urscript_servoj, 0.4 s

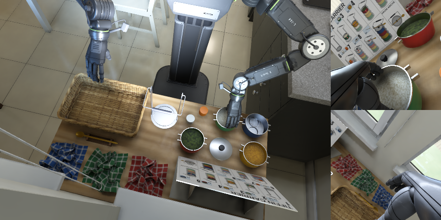R joints 120 69 -111 121 73 -68 55, 500 -271 397, 0 0 -100, 100 0 0, 81, tips 13 -10 103, 18 89 104, 3 90 105, -11 90 102, -24 88 86. L joints 70 61 -123 117 6 -55 107, 414 261 63, 0 0 -100, -99 -12 0, 81, tips 10 1 104, 17 -96 99, 5 -96 99, -9 -93 98, -24 -100 76. Torso joints 772. Base. Camera 917 16 1069, -42 -5 -91, -22 97 4
servoj([2.0991, 1.2099, -1.9301, 2.1099, 1.2779, -1.1955, 0.9634]) # right
rq_move(0) # right
set_thumb([0.013, -0.010, 0.103]) # right
set_index([0.018, 0.089, 0.104]) # right
set_middle([0.003, 0.090, 0.105]) # right
set_ring([-0.011, 0.090, 0.102]) # right
set_little([-0.024, 0.088, 0.086]) # right
servoj([1.2225, 1.0656, -2.1385, 2.0463, 0.1065, -0.9669, 1.8640]) # left
rq_move(0) # left
set_thumb([0.010, 0.001, 0.104]) # left
set_index([0.017, -0.096, 0.099]) # left
set_middle([0.005, -0.096, 0.099]) # left
set_ring([-0.009, -0.093, 0.098]) # left
set_little([-0.024, -0.100, 0.076]) # left
set_torso([0.772])
set_base([0.000, 0.000, 0.0000])

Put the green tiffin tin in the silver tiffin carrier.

servoj([1.2022, 1.0511, -2.1349, 2.0223, 0.0909, -0.9599, 1.8778]) # left
set_thumb([0.012, 0.023, 0.096]) # left
set_index([0.017, -0.101, 0.097]) # left
set_middle([0.004, -0.102, 0.097]) # left
set_ring([-0.010, -0.104, 0.094]) # left
set_base([0.000, 0.000, 0.0001])
